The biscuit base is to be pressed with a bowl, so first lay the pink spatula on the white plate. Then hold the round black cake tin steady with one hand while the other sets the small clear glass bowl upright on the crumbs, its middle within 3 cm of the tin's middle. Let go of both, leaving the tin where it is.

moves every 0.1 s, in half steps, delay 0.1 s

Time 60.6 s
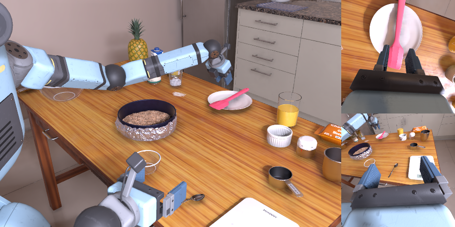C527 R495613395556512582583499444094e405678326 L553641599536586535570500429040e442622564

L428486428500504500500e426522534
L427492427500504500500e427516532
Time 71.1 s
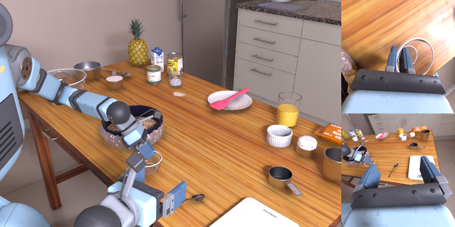C527 R495613395556512582583499444094e405678326 L481667497555581483497481402011e383641574

R485508538492494490500 L500488500
R477510556488490483500 L500482500
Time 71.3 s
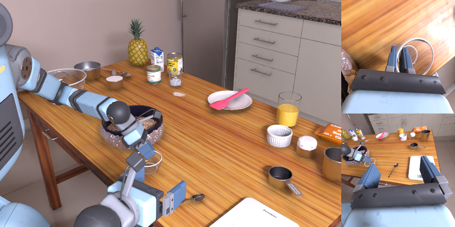C527 R495613396555511583583497445094e405678326 L481667497556581483496482402011e383641574

R469514573485486478500 L500474500
R466516583485486476500 L500458500
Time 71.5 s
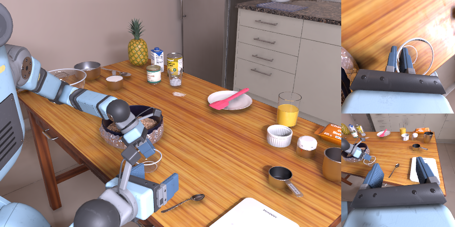C527 R492614402553512584585489448066e405678327 L481665497555581483496482402011e384640575

R466518584483484476500 L500444502500496500500e517488506
R464518586483484476500 L498434508500492500500e517488506
